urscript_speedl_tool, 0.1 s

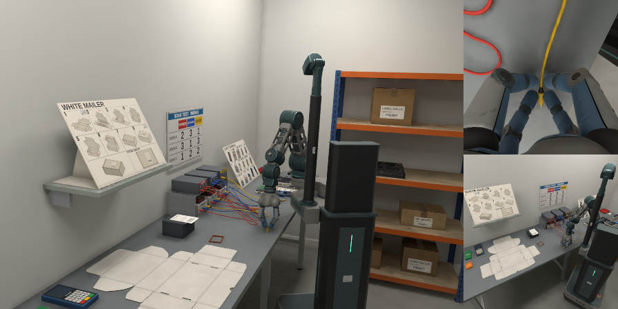R 201 705 1795, -1 100 -9, 57 -6 -82, 18, tips 0 -18 157, 19 0 157, 0 19 158, -18 0 158. Base. Camera 731, 1 20 98, 100 -3 0

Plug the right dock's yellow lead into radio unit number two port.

speedl(in_tool([0.005, 0.001, 0.029, 0.00, 0.00, 0.00]), a=5)
rq_move(226)
set_thumb([0.000, 0.000, 0.000])
set_index([0.000, 0.000, 0.000])
set_middle([0.000, 0.000, 0.000])
set_ring([0.000, 0.000, 0.000])
set_base([0.000, 0.000, 0.00])
